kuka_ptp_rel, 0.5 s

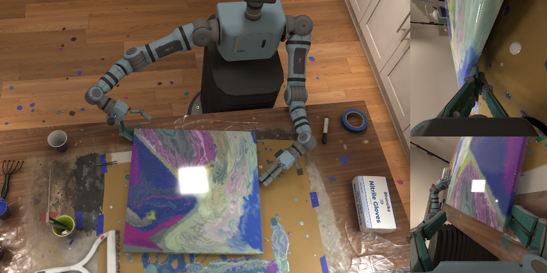R joints 22 72 49 -56 100 -25, 372 -489 75, 44 75 -50, 14 -61 -78, 120. L joints 51 -7 53 50 -65 -149, 634 -20 29, 49 -77 -41, -22 34 -91, 0. Torso joints 144. Camera 1212 -419 1557, -46 11 -88, 13 99 5

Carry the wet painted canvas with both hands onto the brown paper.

R: PTP_REL {A1 -0.31, A2 -0.17, A3 1.13, A4 0.43, A5 0.84, A6 0.97}
L: PTP_REL {A1 0.30, A2 0.37, A3 -0.44, A4 0.07, A5 0.43, A6 0.23}
